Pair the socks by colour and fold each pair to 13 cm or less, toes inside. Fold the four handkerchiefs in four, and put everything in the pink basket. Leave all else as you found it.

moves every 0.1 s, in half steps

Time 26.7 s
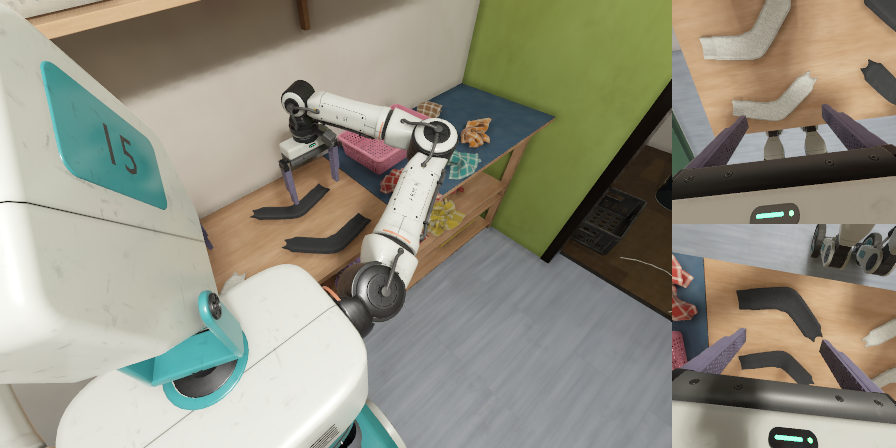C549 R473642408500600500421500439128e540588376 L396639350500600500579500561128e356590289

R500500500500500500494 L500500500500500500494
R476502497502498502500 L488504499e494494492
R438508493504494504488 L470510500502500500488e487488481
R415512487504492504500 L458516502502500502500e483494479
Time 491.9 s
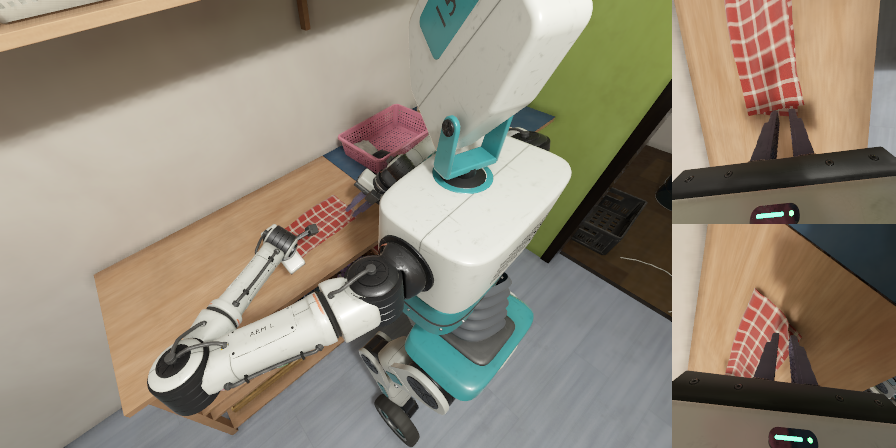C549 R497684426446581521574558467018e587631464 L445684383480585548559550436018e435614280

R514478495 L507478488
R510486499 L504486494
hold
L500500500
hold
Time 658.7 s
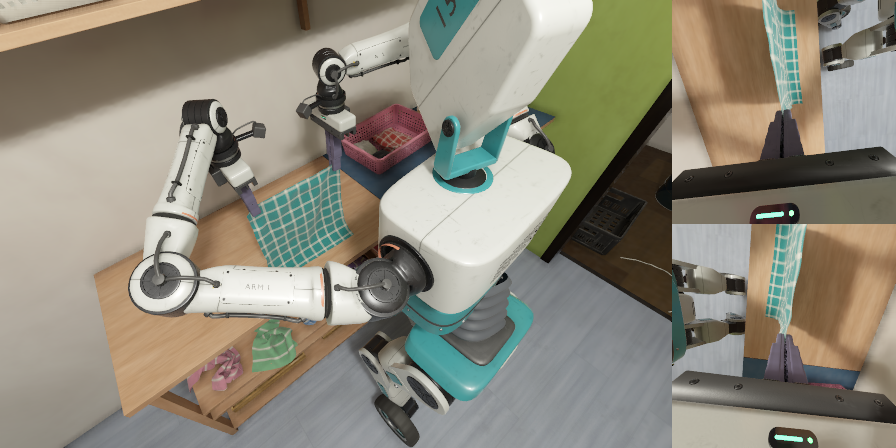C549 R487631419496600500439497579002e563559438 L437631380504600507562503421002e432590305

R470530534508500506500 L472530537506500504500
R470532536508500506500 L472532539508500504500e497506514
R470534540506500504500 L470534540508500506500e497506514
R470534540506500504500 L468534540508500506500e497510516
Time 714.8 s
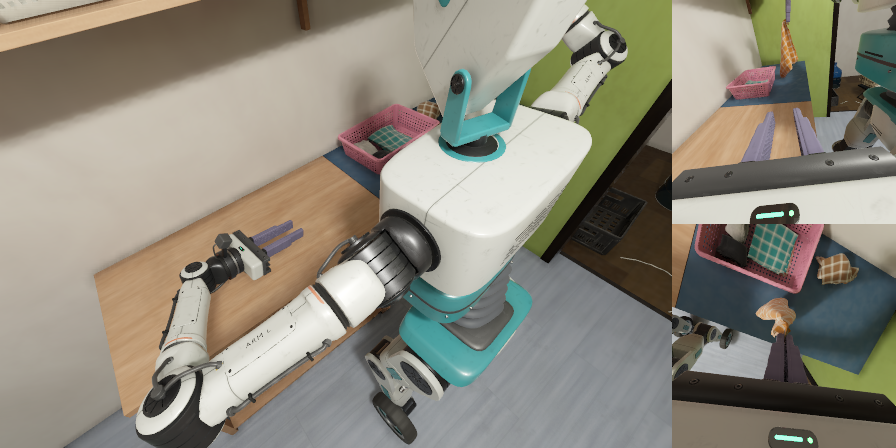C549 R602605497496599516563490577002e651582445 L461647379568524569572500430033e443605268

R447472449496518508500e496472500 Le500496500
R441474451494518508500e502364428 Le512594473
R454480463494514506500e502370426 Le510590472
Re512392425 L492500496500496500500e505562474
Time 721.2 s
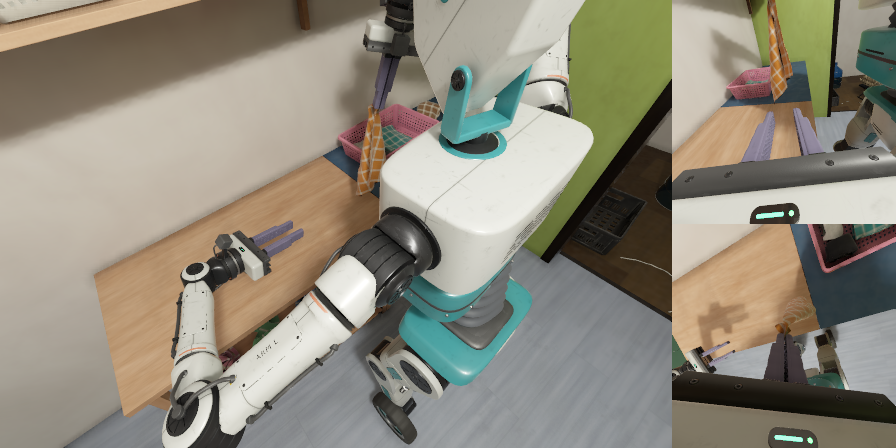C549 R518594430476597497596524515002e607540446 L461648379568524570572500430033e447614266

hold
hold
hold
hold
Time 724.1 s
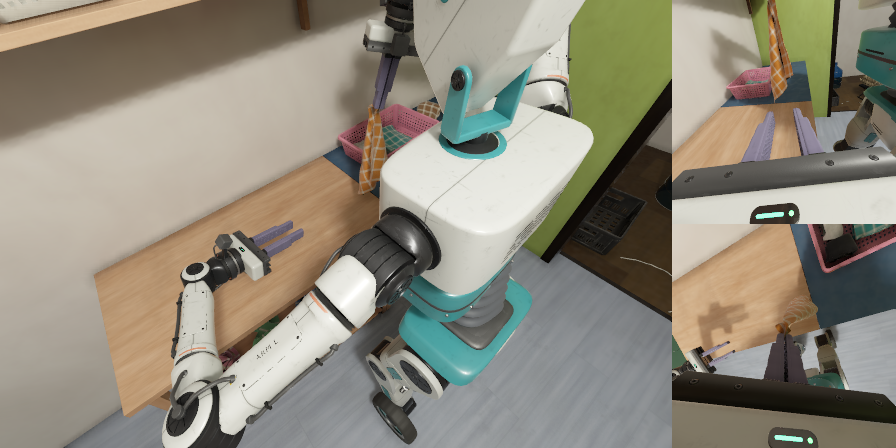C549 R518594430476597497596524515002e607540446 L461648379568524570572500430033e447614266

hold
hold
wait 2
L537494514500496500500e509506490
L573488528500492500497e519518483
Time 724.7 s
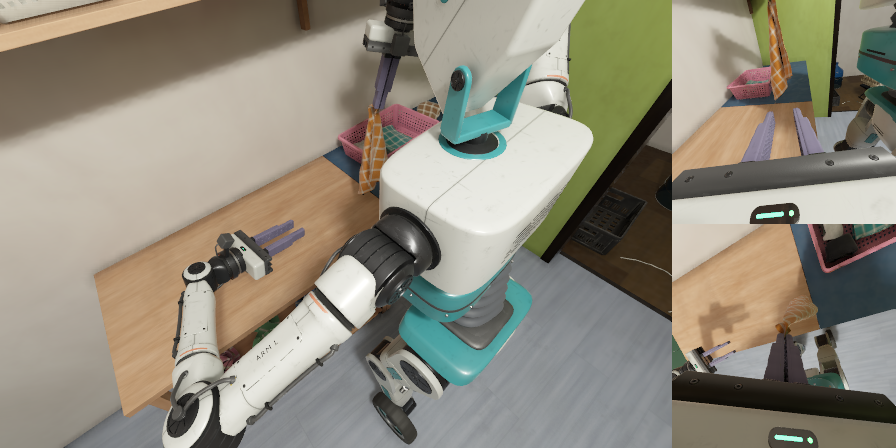C549 R518594430477597497596524515002e607540446 L464647380567524570573500431033e448615265

L584486531500492500500e525528485
L576486532502492498500
L570490534502490498500
L566492534500490500500
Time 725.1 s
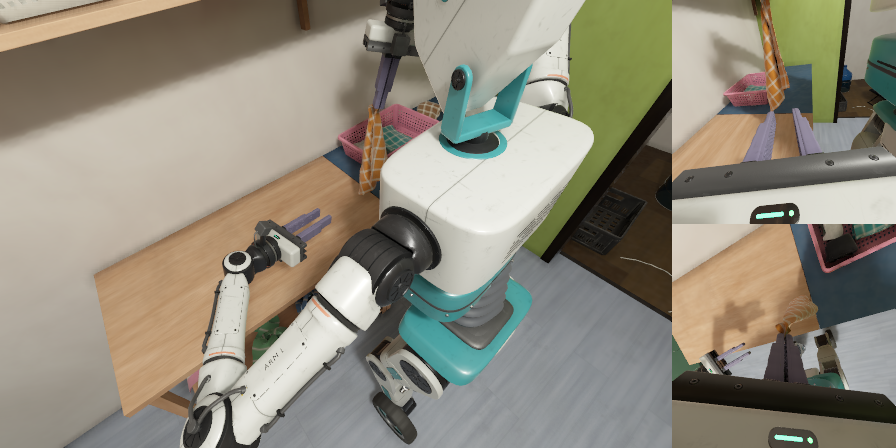C549 R518594430476597497596524515002e607540446 L481644388562523575577500436030e451619263

L560494533500492500500
L554496535502490498500
L548498535502488498500
L544500536500488500500
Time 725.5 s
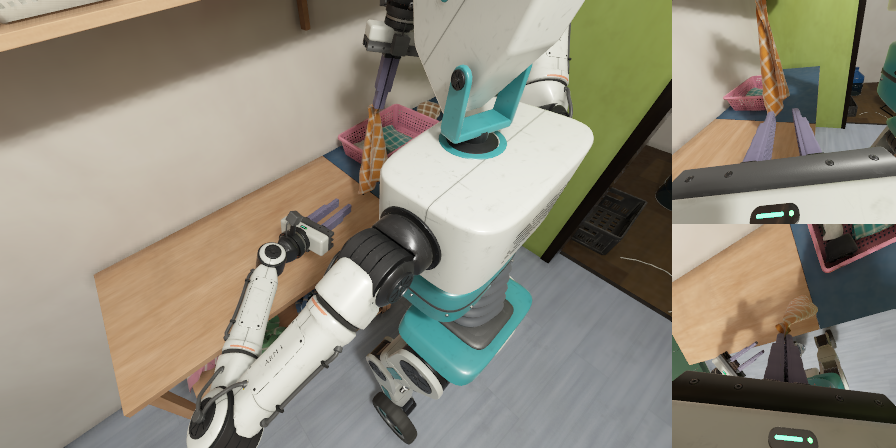C549 R518594430477597497596524515002e607540446 L492644394557522579581500442030e451623266

L538502538498486502500
L534502538498486500497
L528500532500488500500
L527500527500492500500
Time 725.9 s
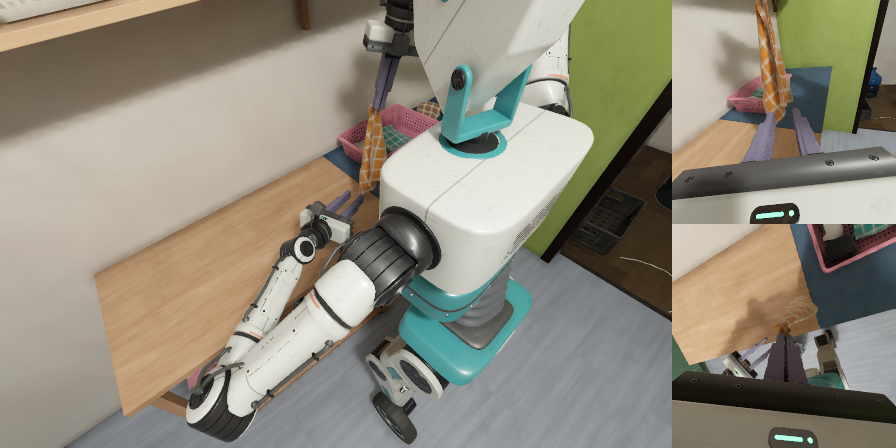C549 R518594430476597497596524515002e607540446 L502644403548522585587500451030e447626274

L525500527500490500500
L522502531500488500500
L516504533500486500500
L516504533
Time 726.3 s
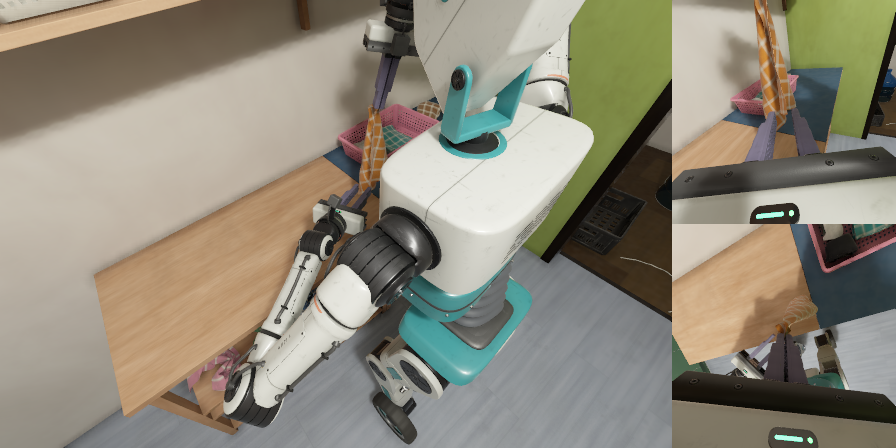C549 R518594430476597497596524515002e607540446 L507644410541522588591500458027e455642280

L516506533
L516506533
L514508531
L514508529
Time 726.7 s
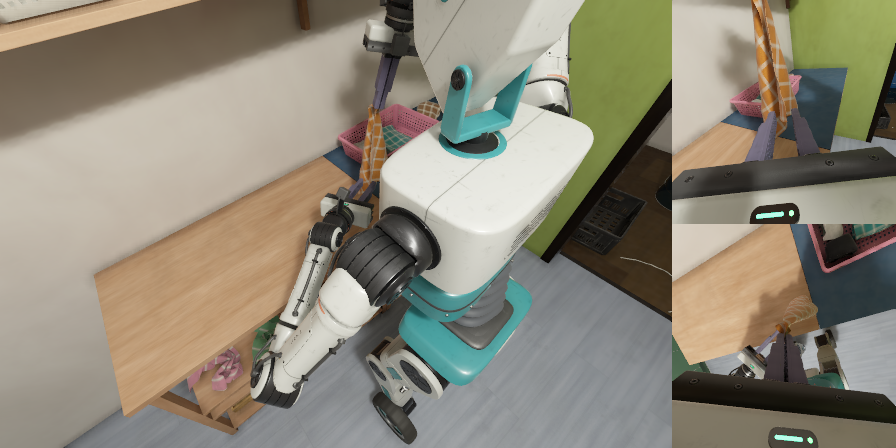C549 R518594430476597497596524515002e607540446 L511645417540522589591500459027e460651288

L510510529
L508510529
L507510522
L501504512
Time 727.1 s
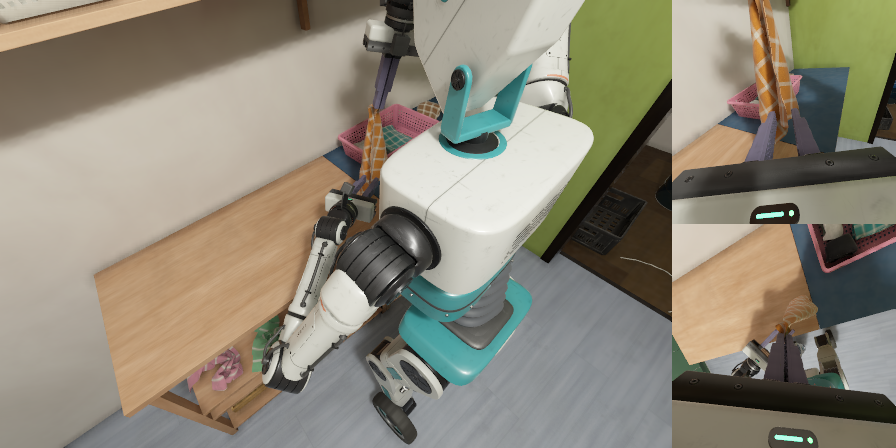C549 R518594430476597497596524515002e607540446 L513647423540522589591500459027e463655295

hold
L500500500
hold
L500500500500500500493
hold
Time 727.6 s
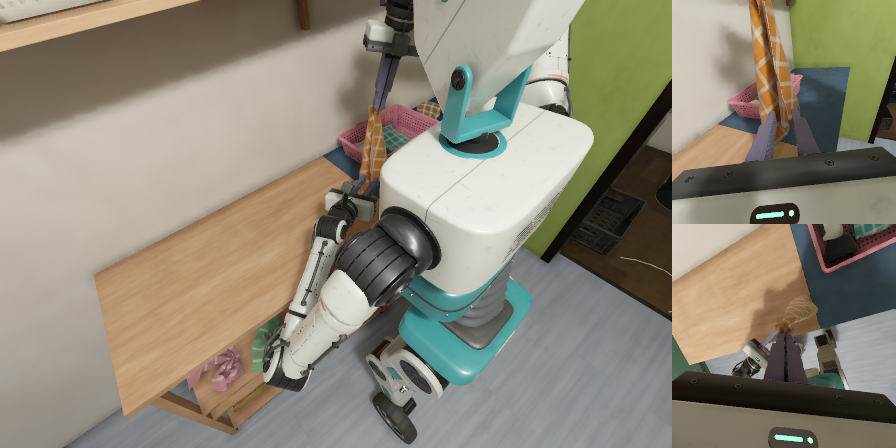C549 R518594430476597497596524515002e607540446 L513647423540522589591500459027e463655295

hold
hold
L500500500500500500493
hold
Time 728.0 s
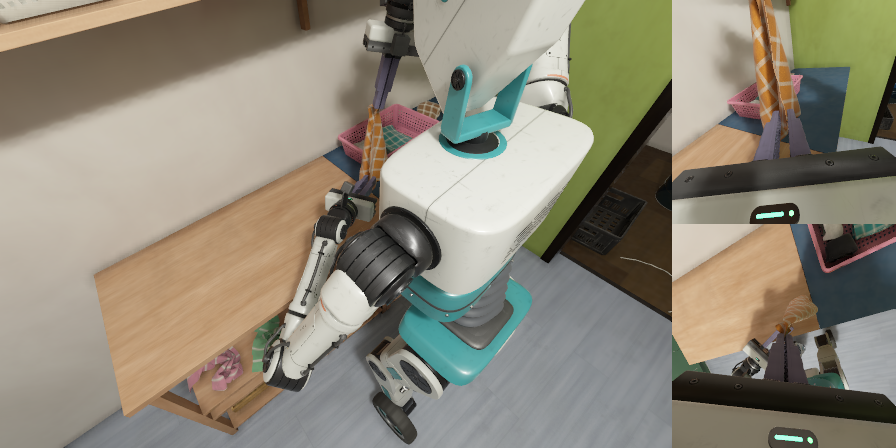C549 R518594430476597497596524515002e607540446 L513647423540522589591500459013e463655295

L500500500500500500487
hold
hold
hold
hold
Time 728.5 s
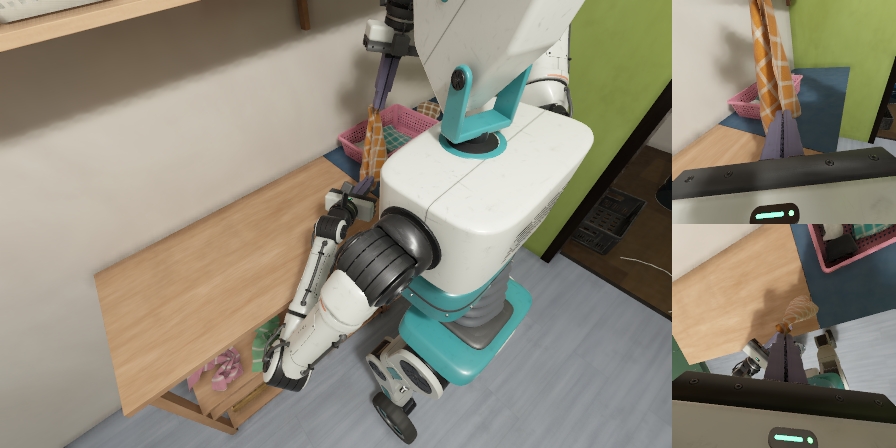C549 R518594430476597497596524515002e607540446 L513647423540522589591500459002e463655295

hold
hold
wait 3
R500504500502492502500 L481494481492508504500
R500508500502484502500 L462488464486516507500
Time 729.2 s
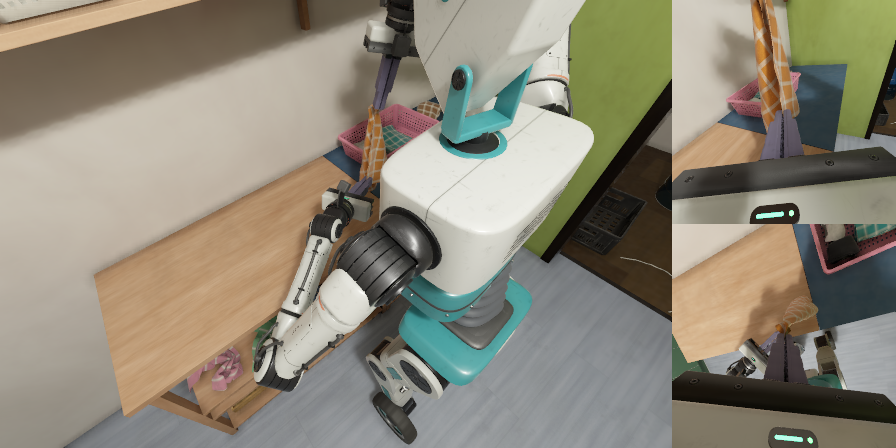C549 R518594430476597497595524519002e607540447 L510646421543526586590500455002e459652295

R500510500500482500500 L454484459483518509500
R500512500500482500500 L456484466483518509500
R500514500502478504500 L460478468481516513500
R498516500502472506500 L464474470479514517500
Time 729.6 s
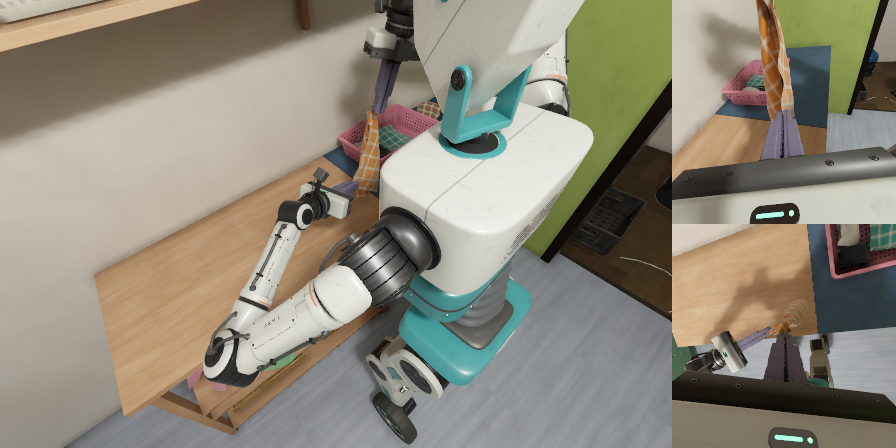C549 R518597430475597494590526535002e607543449 L500642413550542576583501445002e443634293

R498520500502472506500 L467470472477514519500
R498522498502472506500 L465468474475514519500
R496522498502472508500e509518511 L467466474475512519500
R496522496502472508500 L471462476477512519500
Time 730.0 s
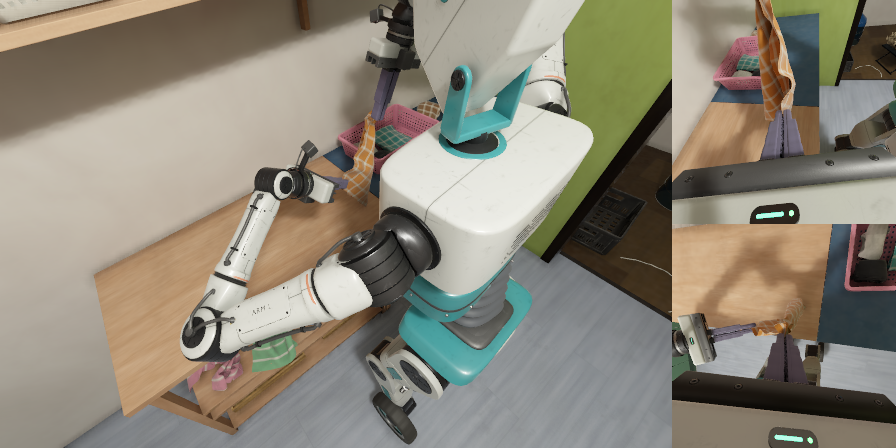C549 R517602429472595489579529553002e609547452 L493635407549562562577502437002e436623299

R496524496502472506500 L473460479477514519500
R496524498502470506500 L473460481477514519500
R496526498502470508500 L475460481477512519500
R494526496502472508500 L477460481477510519500
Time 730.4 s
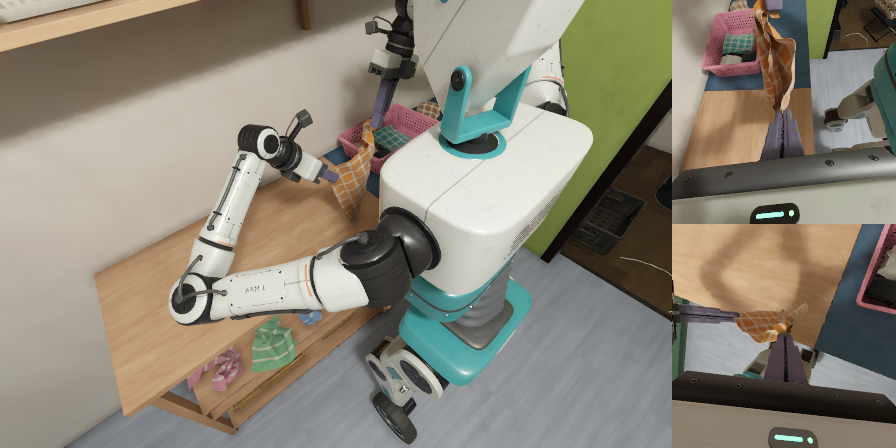C549 R516607429470594485566532568002e609552456 L488627403545576547571501430002e432613311

R492524494503472510500 L479460483479508523500
R490526493503472512500 L479460485483506525500
R490528491501472514500 L479458487485504525500
R489528489501472516500 L479456487485504525500
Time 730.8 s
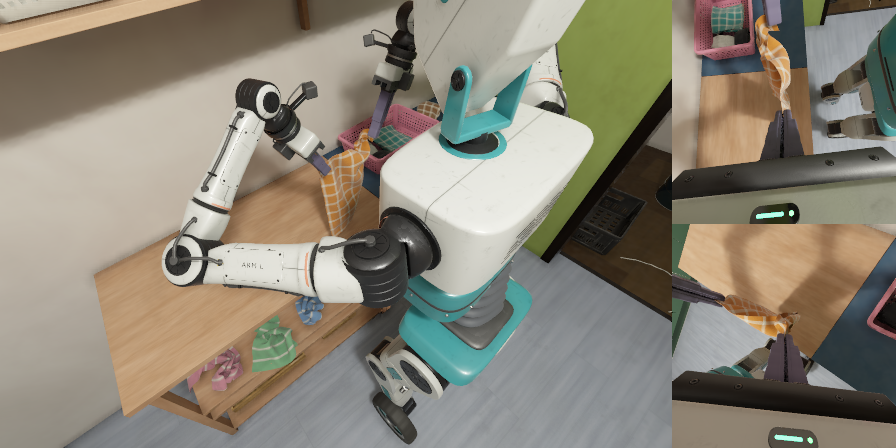C549 R514614427465591479544536582002e610558459 L482616399530590532567504426002e431601323

R485528489503472516500 L481454489485504525500
R483528487503472514500 L483456489485502525500e508418532
R481528485501474514500 L482456491485502525500e511408523
R481526483501472514500 L484456491485504525500e517414521
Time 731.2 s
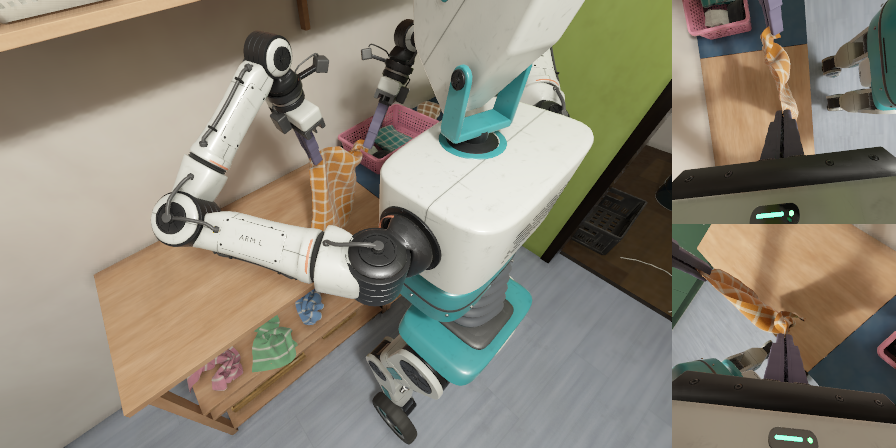C549 R510620424460588472521538590002e610564461 L478606397513597521564508424002e433584331

R481526485503472514500e492520508 L486460491487504525500e523420523
R481524485503474516500e492518508 L488462493487504525500e525426519
R477522481503476518500 L490460493489502523500e527428515
R473524477503478520500 L492462494489500521500e528434510
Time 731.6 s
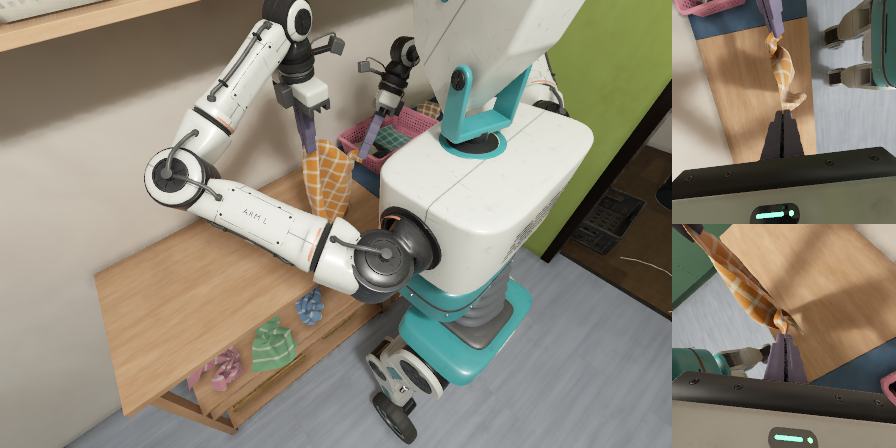C549 R505625420456583466498537593002e608568463 L476597395495599511561512422002e438567335

R467524474503480522500 L492464494491500520500e530438506
R467522474503480522500 L492466496491500520500e532440502
R473516481503480522500 L494472496491500520500e534444502
R483510487503480520510 L498480498493502518500e532452502
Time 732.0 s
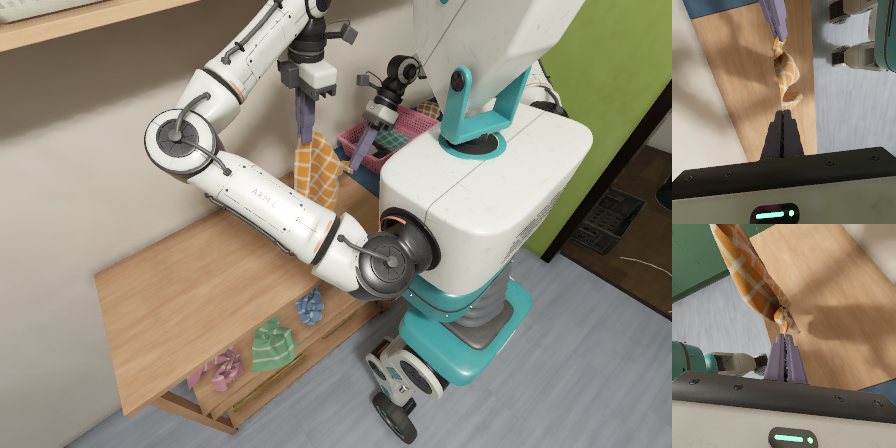C549 R499630415448576461478532592002e605574465 L474591394480598503559515421002e445554336

R494504496503482520508 L500490500495502512500e518472501
R500498502501486518517 Le506490500
R506496504501488518500
R510496507503488518522
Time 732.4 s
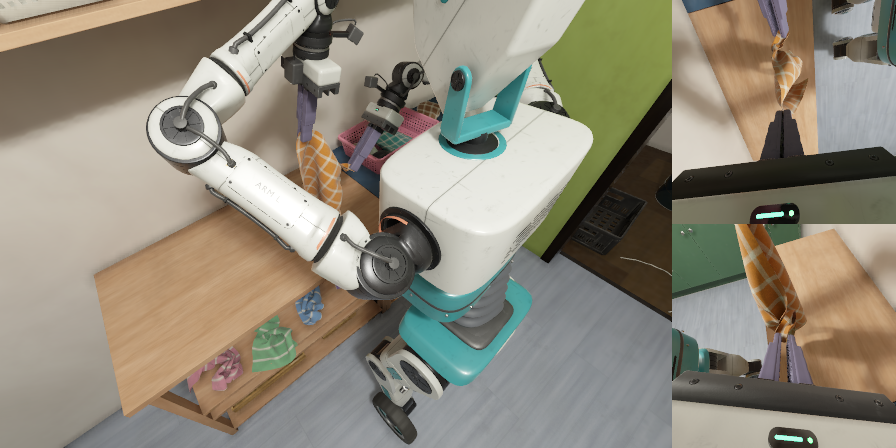C549 R499629415443569456463526589018e609580466 L474590394477597502558516420002e448550337

R512496509503488518500 L500500500
R511496511503488518500
R513502511501490520500
R516506509497492524500
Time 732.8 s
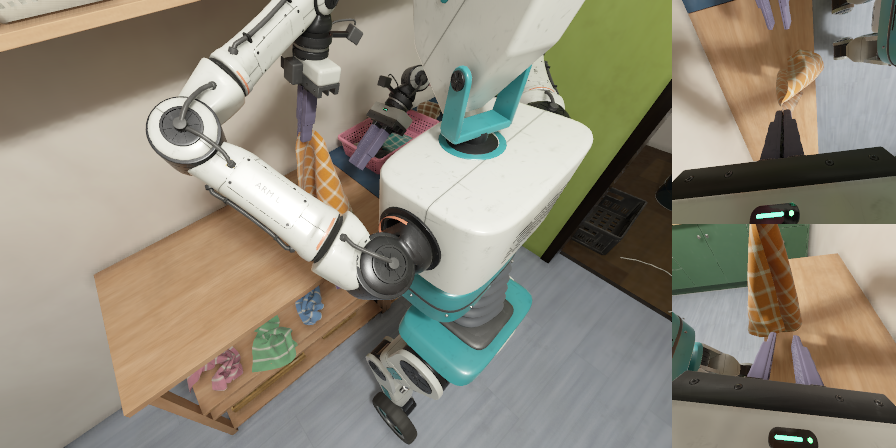C549 R502629417436560452453519586028e617586465 L474590394477597502558516420002e447550336

R515510511495492526500
R517514515495492526500
R519518517495494526500
R521522517496494528500
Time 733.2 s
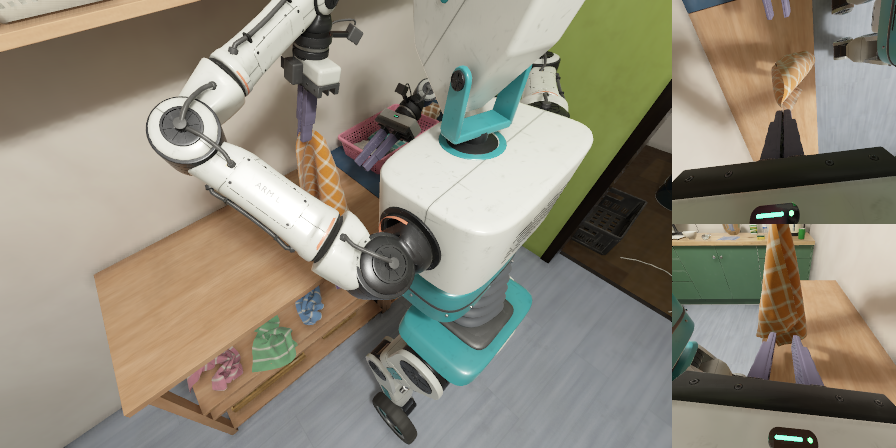C549 R506633421428545446445512583028e628595461 L474590394477597502558516420002e447550336

R523528517496492528500
R525532519497492526500
R525534521497494526500
R525532519497494526500
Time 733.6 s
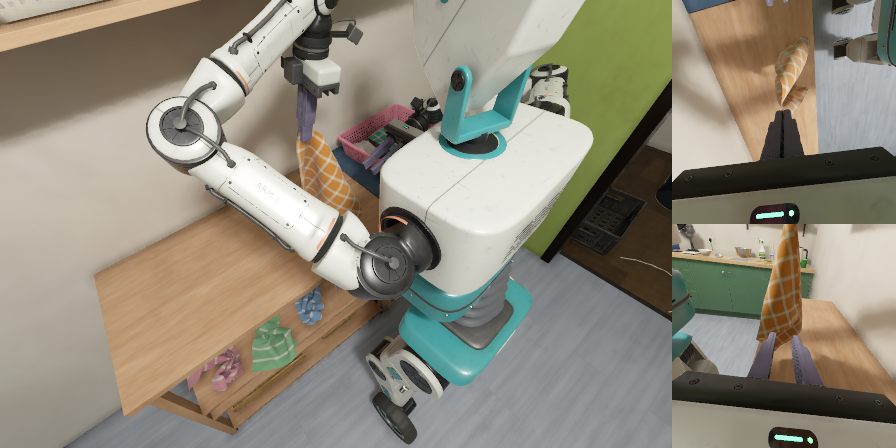C549 R512640425424528442440503580028e636603457 L474590394477597502558516420002e447550336

R515520511499496518500
hold
R500500500
hold
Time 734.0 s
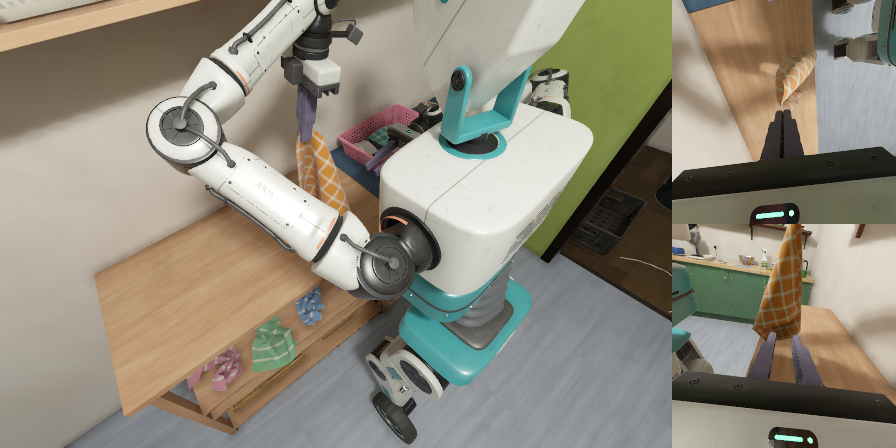C549 R513641426423524441439500579028e637605456 L474590394477597502558516420002e447550336

hold
hold
hold
hold
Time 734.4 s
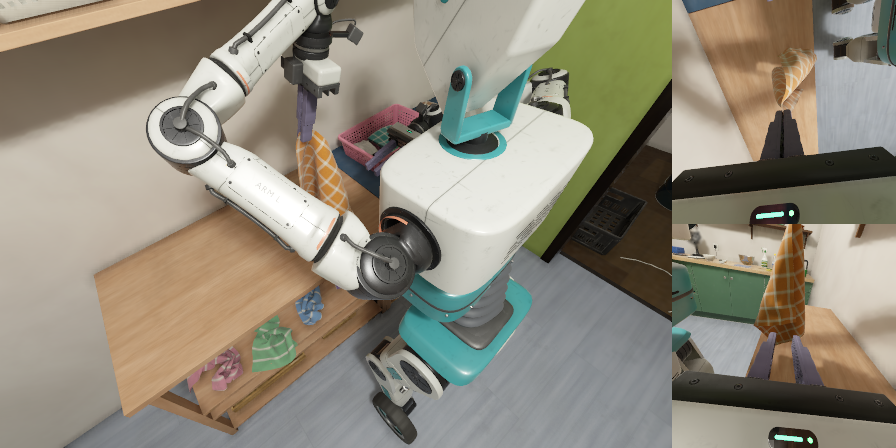C549 R513641426423524441439500579028e637605456 L474590394477597502558516420002e447550336

hold
hold
hold
hold
